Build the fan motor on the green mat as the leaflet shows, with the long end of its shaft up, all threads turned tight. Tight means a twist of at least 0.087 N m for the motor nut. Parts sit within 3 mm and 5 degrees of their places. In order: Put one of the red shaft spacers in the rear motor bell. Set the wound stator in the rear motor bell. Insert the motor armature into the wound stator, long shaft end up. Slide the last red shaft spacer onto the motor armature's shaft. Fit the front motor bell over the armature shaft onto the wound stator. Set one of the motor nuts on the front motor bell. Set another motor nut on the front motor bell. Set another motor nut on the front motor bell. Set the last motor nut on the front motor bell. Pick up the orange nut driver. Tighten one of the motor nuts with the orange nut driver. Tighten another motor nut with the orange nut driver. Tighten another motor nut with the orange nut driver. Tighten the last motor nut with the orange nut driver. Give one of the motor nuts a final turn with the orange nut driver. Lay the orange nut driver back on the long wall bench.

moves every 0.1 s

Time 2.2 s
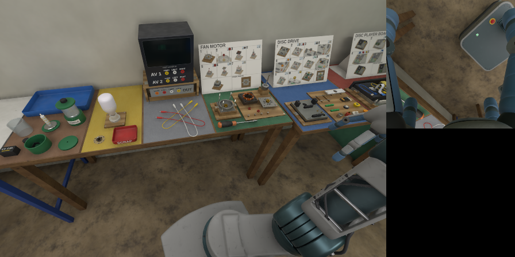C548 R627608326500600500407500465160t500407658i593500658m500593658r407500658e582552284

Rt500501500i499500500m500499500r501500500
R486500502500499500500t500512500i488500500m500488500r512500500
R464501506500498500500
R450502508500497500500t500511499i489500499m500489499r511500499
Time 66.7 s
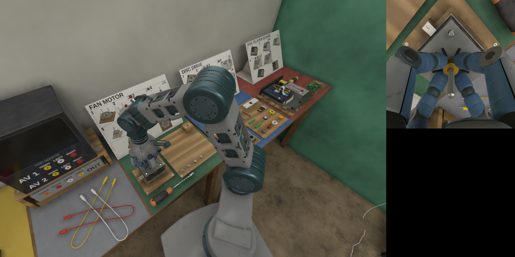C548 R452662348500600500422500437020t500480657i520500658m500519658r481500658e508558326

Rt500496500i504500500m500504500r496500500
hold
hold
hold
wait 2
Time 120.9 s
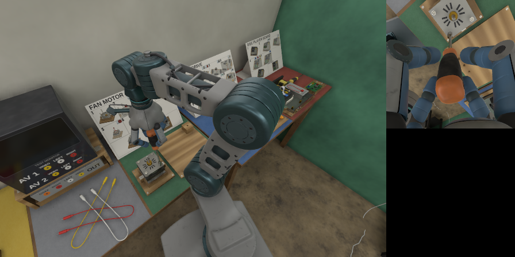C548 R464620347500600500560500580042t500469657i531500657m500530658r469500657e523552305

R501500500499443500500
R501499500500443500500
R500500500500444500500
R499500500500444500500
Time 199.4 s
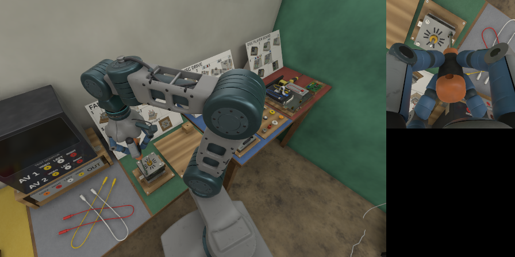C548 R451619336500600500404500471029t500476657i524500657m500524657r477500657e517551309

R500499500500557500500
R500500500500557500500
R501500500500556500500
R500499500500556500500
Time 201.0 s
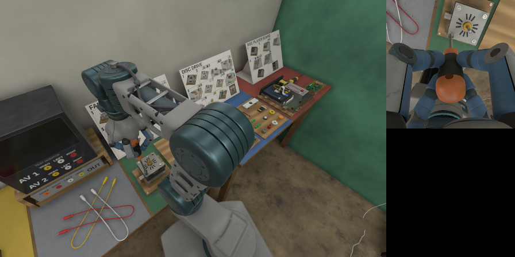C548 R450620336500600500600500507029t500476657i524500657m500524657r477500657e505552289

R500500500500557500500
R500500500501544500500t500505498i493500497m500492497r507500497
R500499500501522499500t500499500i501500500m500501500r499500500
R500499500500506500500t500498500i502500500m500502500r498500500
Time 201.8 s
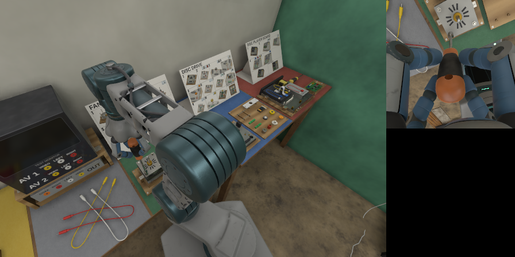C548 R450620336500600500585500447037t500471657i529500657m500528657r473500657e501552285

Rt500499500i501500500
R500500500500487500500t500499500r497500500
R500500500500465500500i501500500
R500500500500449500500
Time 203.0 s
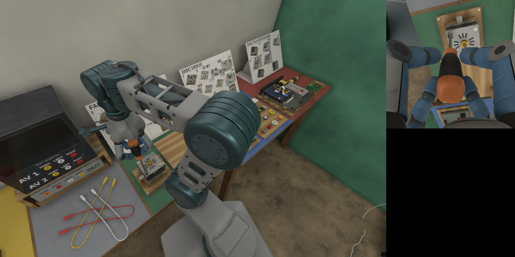C548 R450620336500600500521500598041t500469657i530500657m500530657r469500657e511552297

R500500501499444500500
R500499500499444500500
R500500500500444500500
R500500500500444500500
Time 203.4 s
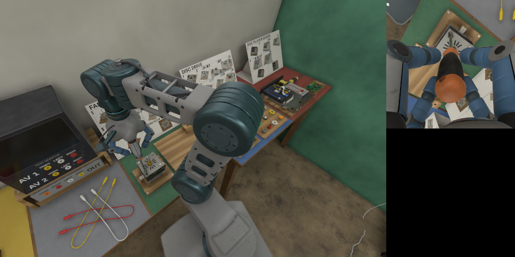C548 R450620336500600500442500581041t500469657i530500657m500530657r469500657e514551302

R500500500500443500500
R500500500500443500500
R500500500500444500500
R500500500499444500500
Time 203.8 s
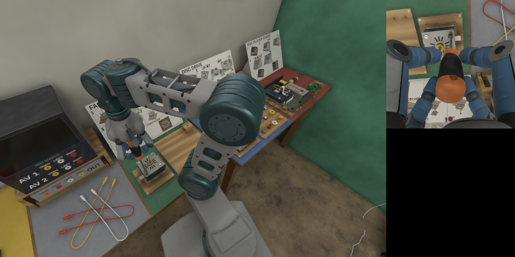C548 R450620336500600500401500511041t500469657i530500657m500530657r469500657e516551307

R500500500499444500500
R501500501500443500500
R500499500500443500500
R500500500500444500500
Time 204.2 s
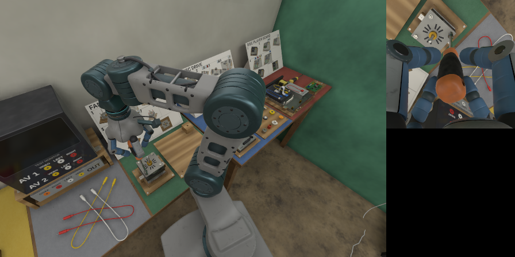C548 R450619336500600500426500433041t500469657i530500657m500530657r469500657e517550311

R500500500500444500500
R500500500500444501500
R500500500500443500500
R500500500500443500500i499500500m500498500r501500500
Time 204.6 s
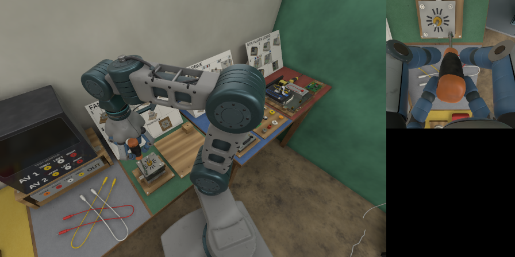C548 R450620336500600500500500400041t500469657i530500657m500530657r469500657e518550313

R500500500500444500500t500504499i494500498m500493498r506500498
R500500500500456501500t500504500i496500500m500496500r504500500
R500500500500477500500i497500501m500496501
Rt500503501i498500501m500498501r502500501
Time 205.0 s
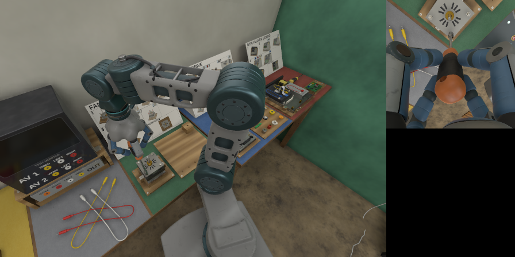C548 R450620336500600500558500418033t500473657i526500657m500526657r473500657e519550314

Rt500503501i497500501m500496501r503500501
Rt500504500i496500500m500495500r504500500
Rt500505500i501500500m500495500r499500500
R500500500t500505500i501500500m500499500r499500500
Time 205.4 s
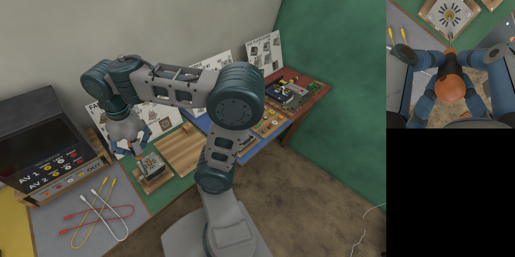C548 R450620336500600500558500418027t500477658i525500658m500523658r474500658e519550315

R500500500500513500500t500502499i495500498m500495497r505500498
R500500500500535500500t500505497i488500496m500488494r511500496
R500500500500550500500t500508495i483500493m500482491r516500493
R500500500500556500500t500509495
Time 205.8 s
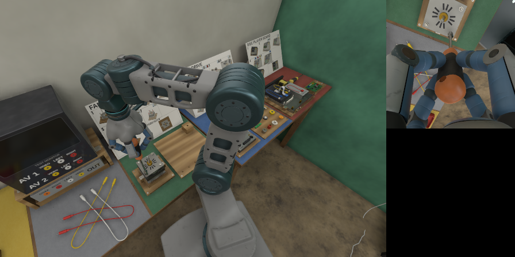C548 R450620336500600500518500402025t500478657i523500657m500522658r476500657e519550314

R501500500500557500500m500483492
R500499500500557500500
R500499500500557500500
R500499500500557500500
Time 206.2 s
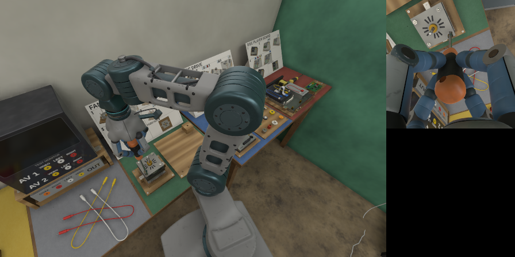C548 R450620336500600500439500421024t500478656i523500657m500522657r476500657e518550311

R500499500500556500500
R500500500500556499500
R500500500500557499500
R500499500500557500500
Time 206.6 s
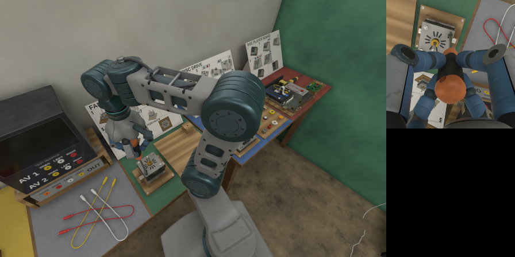C548 R450620336500600500400500493024t500478656i523500657m500522657r476500657e517551308

R501499500500556500500
R500500500500556500500
R500500500500557500500
R500499500500557499500
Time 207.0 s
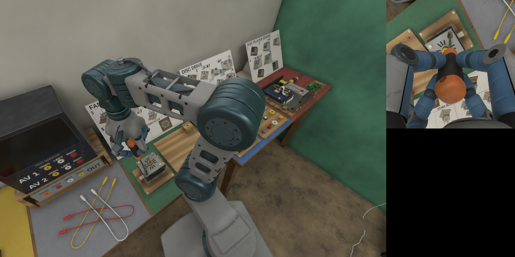C548 R450620336499600500428500569024t500478656i523500657m500522657r476500657e515551303

R500499500500556499500
R500499500500556500500
R501499500500557500500
R501500500500557500500e494501490
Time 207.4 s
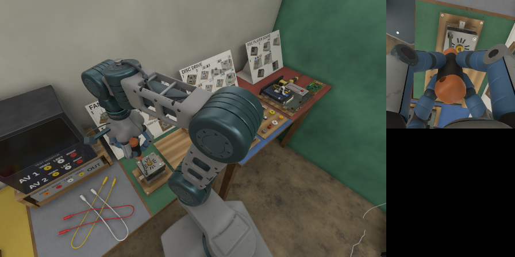C548 R450620336500600500503500600024t500478656i523500657m500522657r476500657e512552298

R500500500500556500500
R500499500500556500500
R500499499500557500500
R500500499500557499500
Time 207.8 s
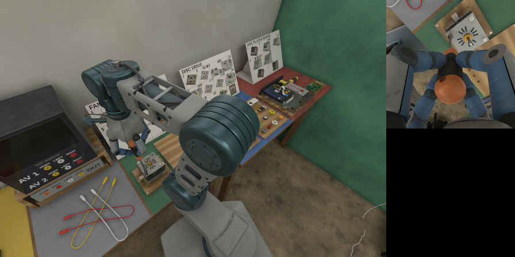C548 R450620336500600500577500564024t500478656i523500657m500522657r476500657e508552293

R500500500500556499500
R500499500500556500500
R500499500501557500500
R500500500501557500500
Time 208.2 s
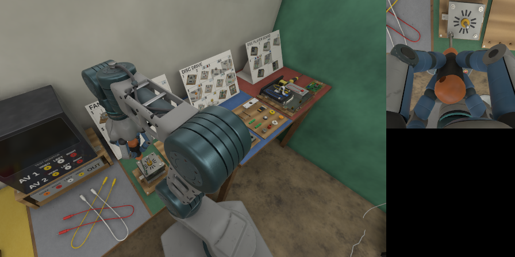C548 R450620336500600500599500486024t500478656i523500657m500522657r476500657e503552287

R500500500500544500500t500504498i492501496m500491496r507501497
R500499500500522500500t500499500i501500500m500501500r499500500
R500499500500506500500t500498500i502500500m500502500r498500500
Rt500496500i504500500m500504500r496500500
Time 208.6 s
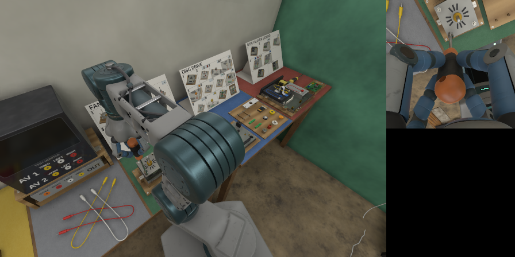C548 R450619336500600500585500448028t500477657i525500657m500523658r474500657e501552284

Rt500494500i506500500m500508500r494500500
hold
Rt500496501m500505500r498500500
R500500500500488500500
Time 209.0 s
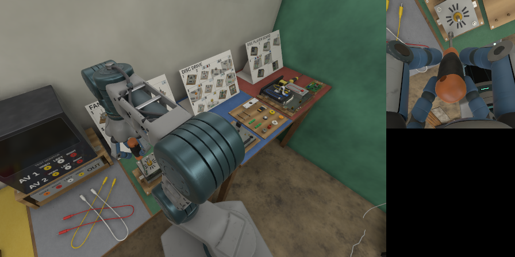C548 R450619336500600500585500448041t500471657i530500657m500530658r469500657e501552284

R500500500500465500500e510501510
R501500500500449500500
R501500501500444500500
R500500500500444500500
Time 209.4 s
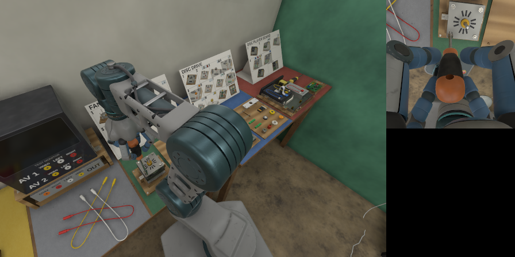C548 R450619336500600500600500510042t500470658i531500657m500531658r470500657e505552289

R500500500500444500500
R501500501499444500500
R500500501499443500500
R500500500500443500500
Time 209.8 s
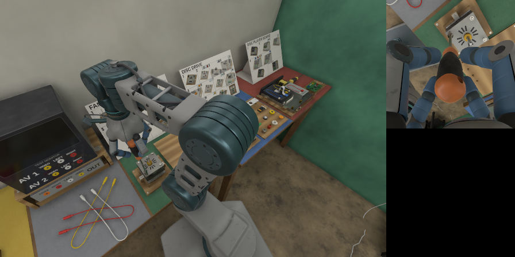C548 R450619336500600500560500580042t500470658i531500657m500531658r470500657e509552295

R500500500500444501500
R501500500499444500500
R500500500499444500500
R500500500500444500500
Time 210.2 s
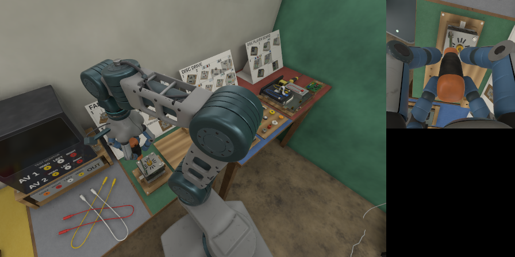C548 R450619336500600500480500598042t500470658i531500657m500531658r470500657e513552300

R500500500500444500500
R500500500500444500500
R500500500500443500500
R500500500500443500500
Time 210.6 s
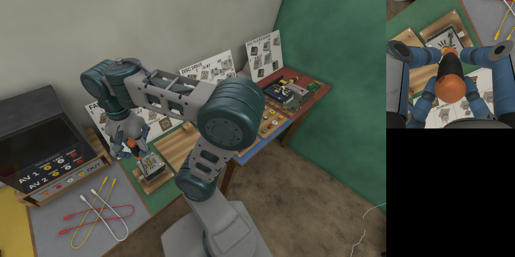C548 R450619336500600500414500551042t500470658i531500657m500531658r470500657e516551305

R500500500500444500500
R500500501500444500500
R500500500500444500500
R500500500500444500500
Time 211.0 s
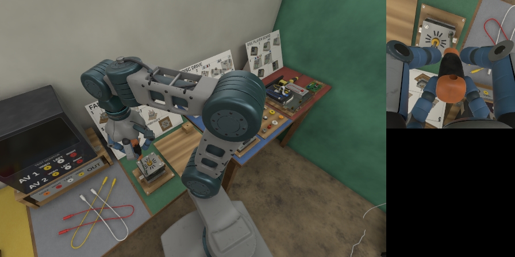C548 R450620336500600500404500470042t500470658i531500657m500531658r470500657e517551309

R500499500500444500500
R500500500500444500500
R500500500500443500500
R500500500500443500500
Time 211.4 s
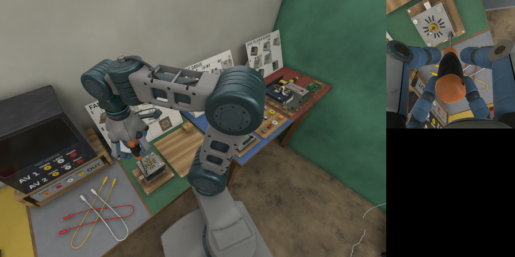C548 R450619336500600500458500409042t500470658i531500657m500531658r470500657e518550312

R501500500500444500500
R501500500500444500500t500502499i498500499m500497499r501500500
R500500500500444500500t500505498i493500497m500492497r507500498
R500500500500456500500t500505500i495500500m500495500r504500500
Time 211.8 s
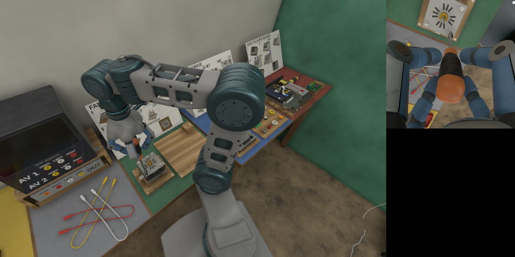C548 R450619336500600500539500408038t500472657i529500657m500528657r471500657e519550314

R500500500500478500500i497500501m500496501r503500501
R500499500500493500500t500502501i499500501m500498501r502500501
Rt500504501i497500501m500496501r503500501
Rt500505500i496500500m500495500r505500500
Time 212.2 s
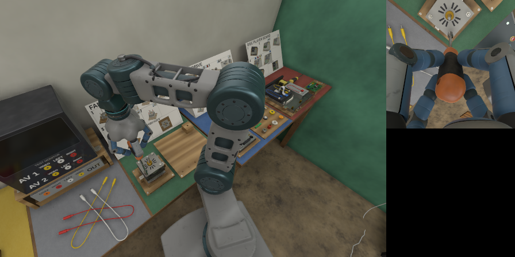C548 R450619336500600500557500418029t500476658i525500657m500524657r475500658e519550315

Rt500505500i496500500m500495500r501500500
Rt500502499i497500499m500497499r504500499
R500501500500513500500t500506497i491500496m500491496r510500496
R500501500500535500500t500510495i486500493m500485493r516500493
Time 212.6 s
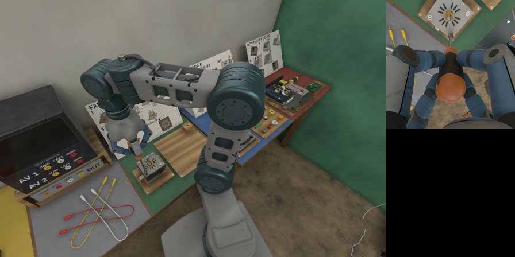C548 R450619336500600500551500414026t500478658i524500658m500522658r476500658e519550314

R500500500500551500500t500511495i484500493m500484492r516500492
R500500500500556500500t500510495i485500493
R500500500500557500500
R500500500500557500500
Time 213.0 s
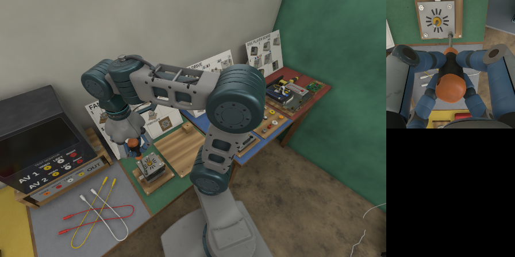C548 R450619336500600500475500403024t500478657i523500657m500521658r477500657e518550312

R500500500500556500500
R500500500500556500500
R500500500500557500500
R500500500500557499500
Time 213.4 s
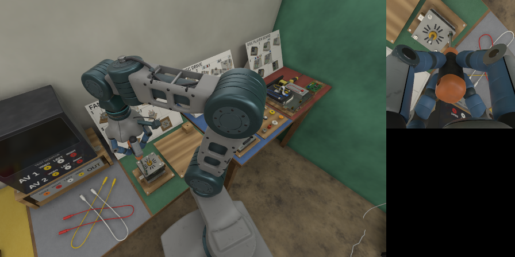C548 R450619336499600500411500453024t500478657i523500657m500521657r477500657e518550310

R500500500500556499500
R500500500500556500500
R501500500500557500500
R500500500500557500500
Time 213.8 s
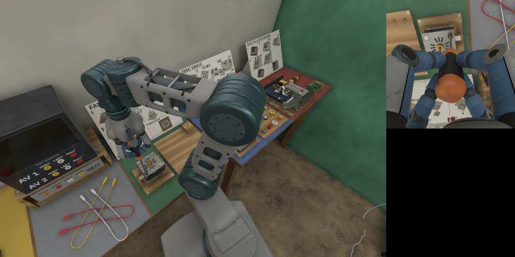C548 R450619336500600500406500535024t500478657i523500657m500521657r477500657e516551306

R500500500500556500500
R500500500500556500500
R500500500500556500500
R500500500500557500500
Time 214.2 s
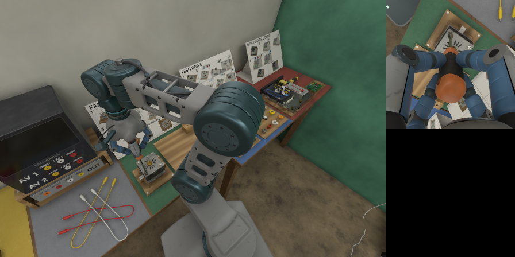C548 R450619336500600500462500593024t500478657i523500657m500521657r477500657e513551301

R500500500500557500500e494500491
R500500500500556500500
R501500500500556500500
R500500500500557500500
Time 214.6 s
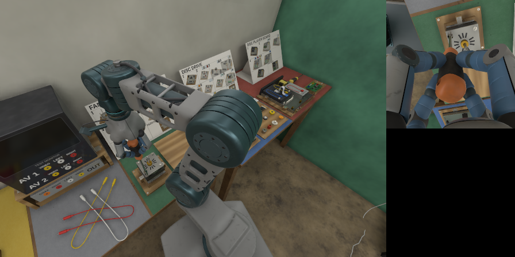C548 R450620336500600500544500590024t500478657i523500657m500521657r477500657e511552296

R500500500500557500500
R500500500500556500500
R500500500500556500500
R500500500500556500500
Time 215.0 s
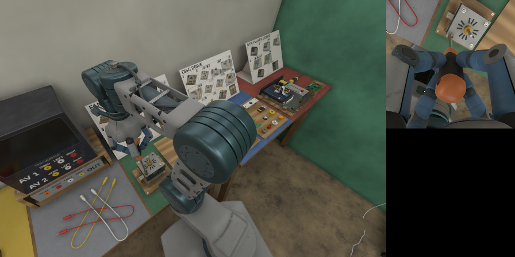C548 R450620336500600500596500528024t500478657i523500657m500521657r477500657e506552290

R500500500500556500500
R500500500500557500500
R500500500500545500500t500505498i492500497m500492496r508500497
R500500500500522500500t500500499i501500500m500499500r501500500
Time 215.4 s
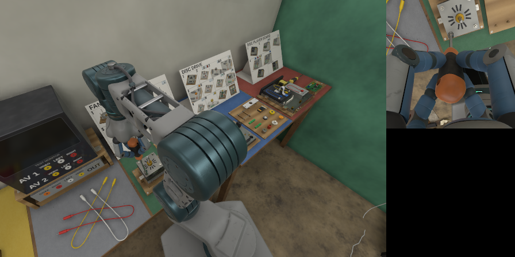C548 R451620336500600500588500452024t500478657i523500657m500522657r477500657e501552285

R500500500500506500500t500498500i502500500m500502500r498500500
Rt500496500i504500500m500504500r496500500
R500500500t500493500i507500499m500509499r493500499
Rt500493500i507500500r493500500
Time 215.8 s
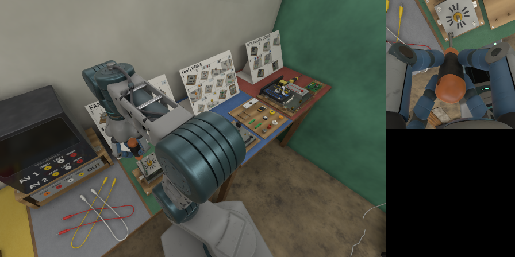C548 R450620336500600500585500448033t500474657i527500657m500526657r473500658e501552285

Rt500496500i503500500m500505500r497500500
hold
R500500500500487500500
R500500500500463500500e510501511
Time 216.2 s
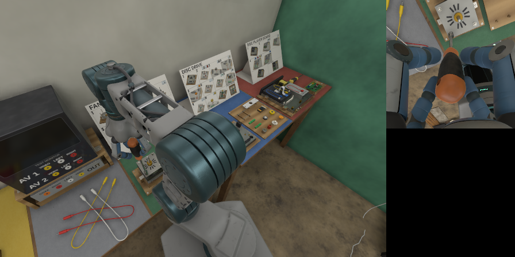C548 R450620336500600500589500454042t500470657i531500657m500531657r469500657e501552285

R500500500500446500500
R501500501500440500500
R500500500500440500500
R500500500500440500500
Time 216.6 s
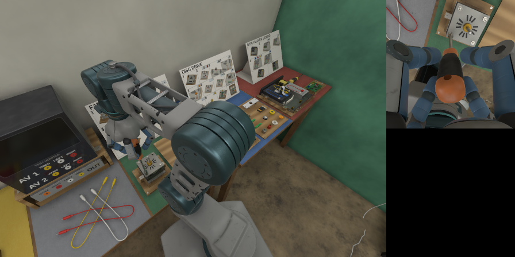C548 R450619336500600500594500535042t500470657i531500657m500531657r470500657e507552291

R500500500500440500500
R500500500500440500500
R500500500499440500500
R500500500499440500500
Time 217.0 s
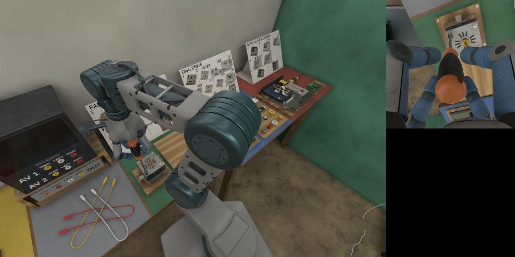C548 R450620336500600500532500595042t500470657i531500657m500531657r470500657e511552297

R501500501500440500500
R501500500500440500500
R500500500499440500500
R500500500499440500500
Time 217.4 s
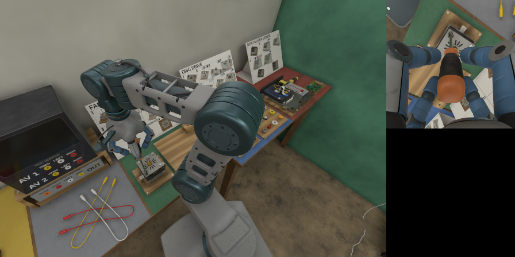C548 R450620336500600500446500584042t500470657i531500657m500531657r470500657e514551303

R500499500500440500500
R500499500500440500500
R500500500500440500500
R500500500500440500500
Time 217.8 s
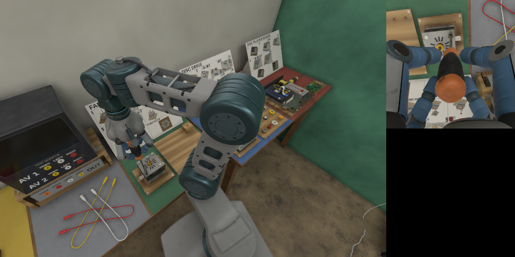C548 R450619336500600500401500511042t500470657i531500657m500531657r470500657e517551307

R500500500500440500500
R500500500500440500500
R500500500500440500500
R500500500500440500500
